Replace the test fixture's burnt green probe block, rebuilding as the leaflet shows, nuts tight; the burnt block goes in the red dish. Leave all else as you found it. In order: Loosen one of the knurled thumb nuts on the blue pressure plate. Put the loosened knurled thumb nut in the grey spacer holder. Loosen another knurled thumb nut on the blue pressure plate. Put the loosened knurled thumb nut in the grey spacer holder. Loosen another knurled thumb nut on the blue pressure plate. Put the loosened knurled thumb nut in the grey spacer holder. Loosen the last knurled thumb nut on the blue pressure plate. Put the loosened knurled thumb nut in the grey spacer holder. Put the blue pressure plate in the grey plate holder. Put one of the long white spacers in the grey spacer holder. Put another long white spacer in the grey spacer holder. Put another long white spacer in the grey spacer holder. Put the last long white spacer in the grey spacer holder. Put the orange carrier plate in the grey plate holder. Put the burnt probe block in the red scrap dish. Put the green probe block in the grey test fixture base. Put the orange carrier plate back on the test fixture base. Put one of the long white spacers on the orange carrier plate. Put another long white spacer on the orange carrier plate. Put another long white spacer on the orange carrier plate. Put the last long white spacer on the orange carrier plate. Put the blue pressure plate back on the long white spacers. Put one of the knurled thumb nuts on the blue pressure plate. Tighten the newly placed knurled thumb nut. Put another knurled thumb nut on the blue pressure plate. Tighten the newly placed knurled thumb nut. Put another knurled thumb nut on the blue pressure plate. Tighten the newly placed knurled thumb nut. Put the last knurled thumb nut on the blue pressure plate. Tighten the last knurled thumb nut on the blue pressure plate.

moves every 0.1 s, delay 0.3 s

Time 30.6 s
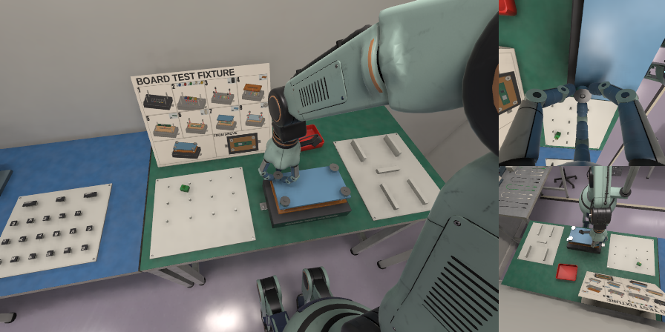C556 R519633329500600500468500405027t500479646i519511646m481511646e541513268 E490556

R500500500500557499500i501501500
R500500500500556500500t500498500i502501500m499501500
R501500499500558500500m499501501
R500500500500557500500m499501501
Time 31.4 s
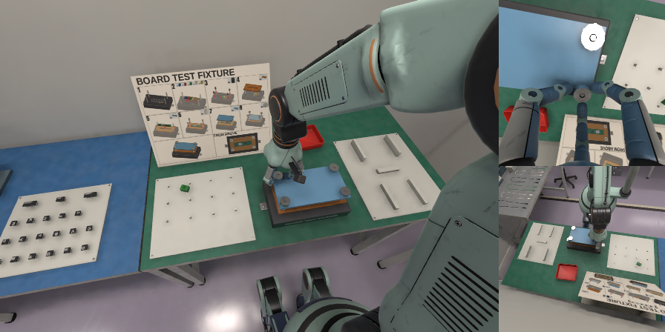C556 R519633329500600500409500541035t500475646i522513646m478513647e541512268 E490556

R500500500500557500500
R500500500500557500500
R500500500500557499500
R500500500500558499500
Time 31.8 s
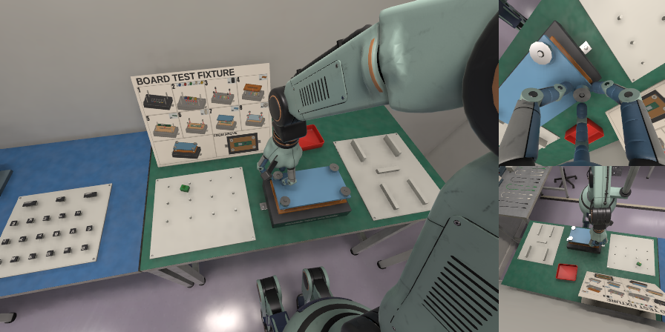C556 R519633329500600500462500592036t500474647i522513647m477513647e541513268 E490556

R500500500501557500500
R500500500501557500500
R500500500500557499500
R500500500500557499500
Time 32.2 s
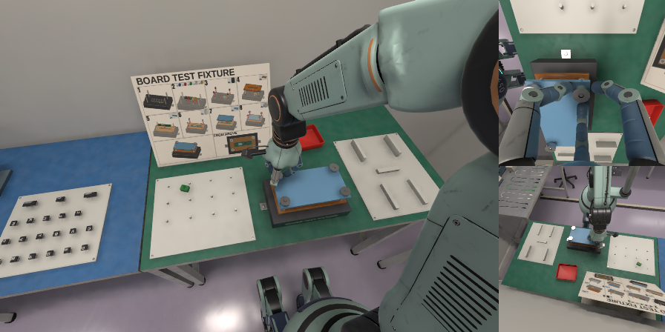C556 R519633329500600500545500589036t500474647i522513647m477513647e541513268 E490556

R500500500500558500500
R500500500500556500500
R500500500500557500500
R500500500500557499500
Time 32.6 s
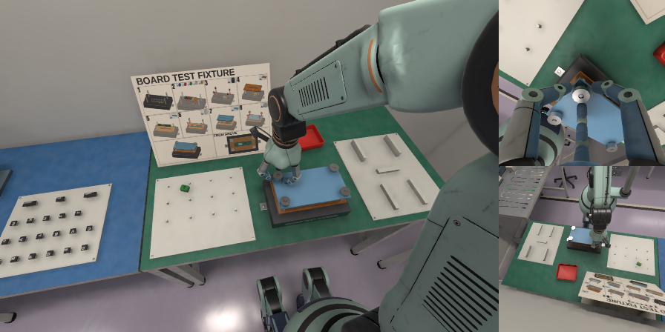C556 R519633329500600500597500524036t500474647i522513647m477513647e541513268 E490556

R500500500500552499500
R500500500501534500500
hold
R500500500500502500500
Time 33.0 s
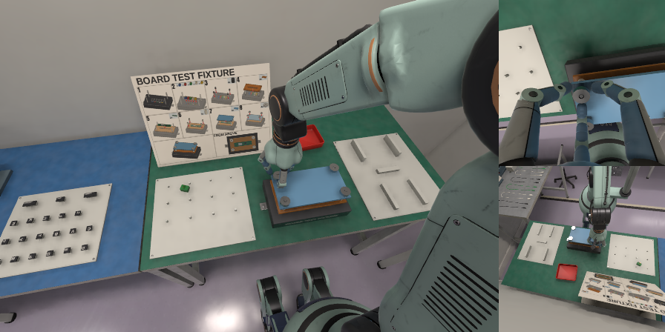C556 R519633329500600499577500436036t500474647i522513647m477513647e541513268 E490556

hold
hold
Rt500506500i495497500m504497500
hold
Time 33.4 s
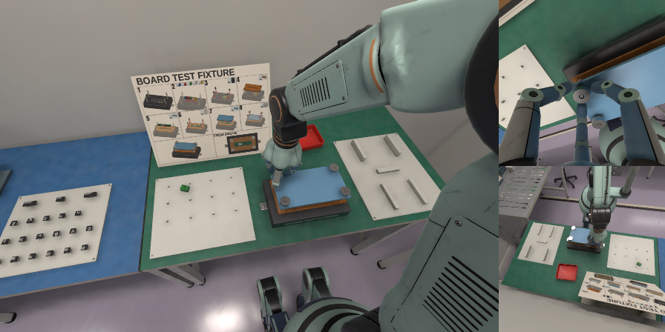C556 R519633329500600500569500427036t500474647i522513647m477513647e541512268 E490556

Rt500506500i495497500m504497500
Rt500504500i496498500m505498500
Rt500503498i496498498m504498498
Rt500509496i489494494m511494495
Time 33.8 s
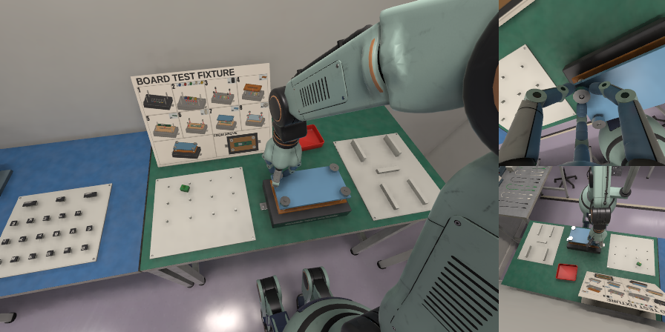C556 R519633329500600500569500428026t500480647i518510647m480511647e541512268 E490556

Rt500514493i483490490m517490490
Rt500515493i482490489m519489489
R500499500500496500500
R500499500500475500500i483490490m518490490
R500499500500453500500
R500499500500442500500t500515493i482488489m520490489
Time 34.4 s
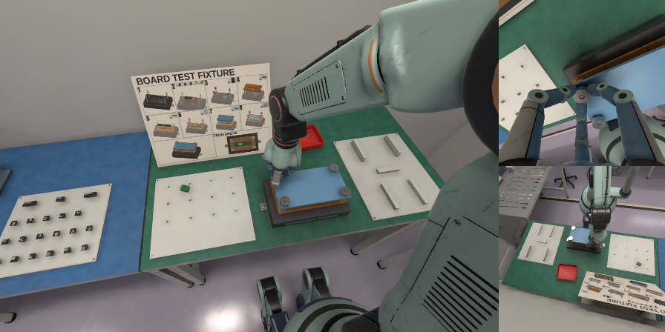C556 R519633329500600500570500428021t500482646i515509646m482510646e541513268 E490556

R500499500500440500500t500517491i480487487m522489487
R501499500500441501500t500519490i478486485m525488485
R501499500500441501500t500520489i477485484m526487484
R501499500500440500500
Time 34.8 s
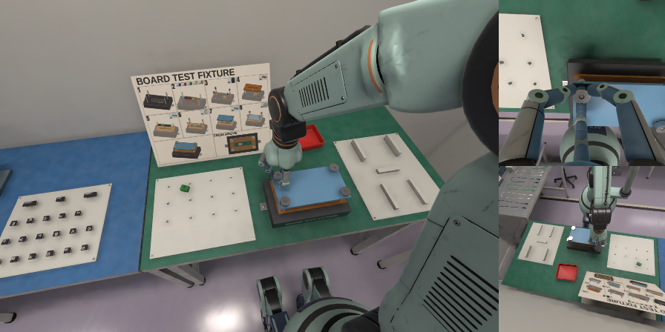C556 R519633329500600500599500490021t500482646i515509646m482509646e541513268 E490556

R501499500500441500500
R501499501499441500500
R501499501500441500500
R501499501500441501500
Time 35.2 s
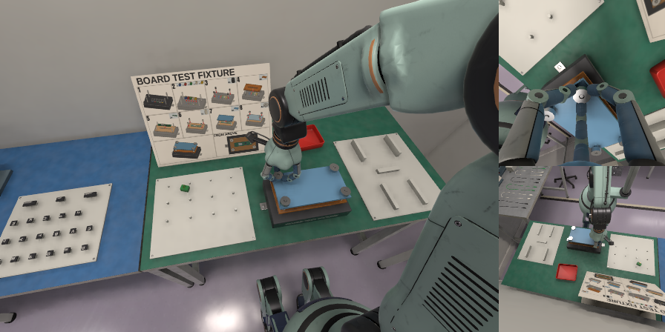C556 R519633329500600500577500563020t500482646i515509646m483509646e541512268 E490556

R501499501500441501500
R500499501500441500500
R500499501500441500500i475486484m523488485
R500499501500441500500
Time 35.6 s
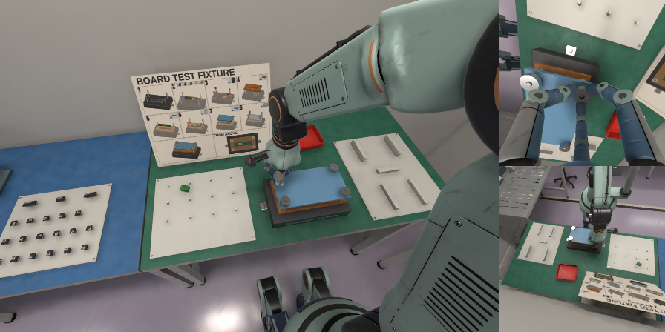C556 R519633329500600500488500599020t500482646i516508646m483509646e541512268 E490556

R500499501500440500500
R500499501500440500500
R500499501500440501500
R500499501500440501500
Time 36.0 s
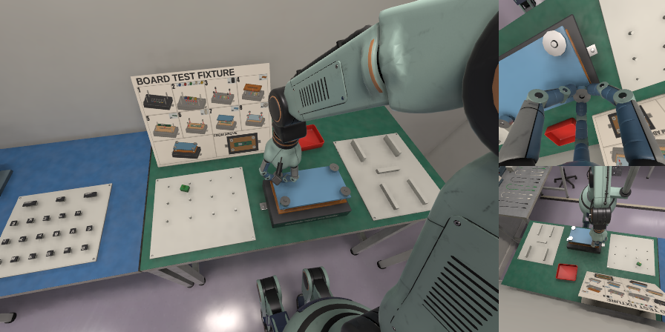C556 R519633329500600500422500562020t500482646i516508646m484509645e541512268 E490556

R500499501500441500500
R500499501500441500500
R500499500500441500500
R500499500500441501500
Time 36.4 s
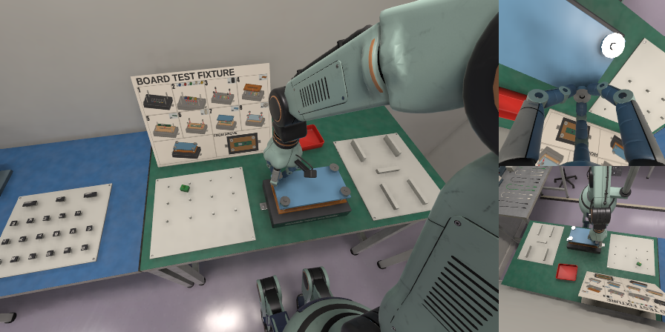C556 R519633329500600500403500477020t500482646i516508646m484509645e541512268 E490556

R500499500500445501500
R500499500500465500500
R500499500500487500500
Rt500517491i478487485m521490487
